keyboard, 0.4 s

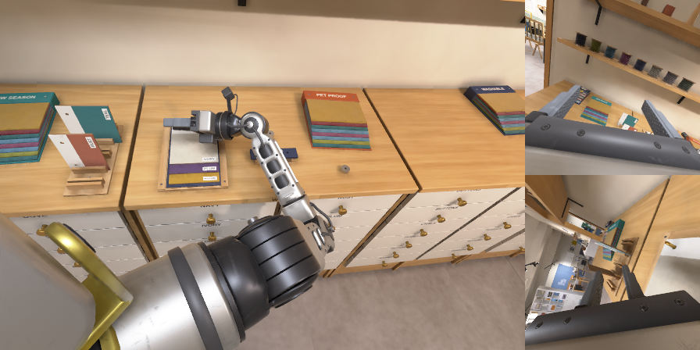R -170 494 529, -96 23 17, 28 75 59, 34. L -523 171 131, -31 7 95, 94 -14 32, 110. Base. Camera 622, 9 78 62, 99 -11 0

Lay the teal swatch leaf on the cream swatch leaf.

R> a48 r15 w14 i16 q14 l9
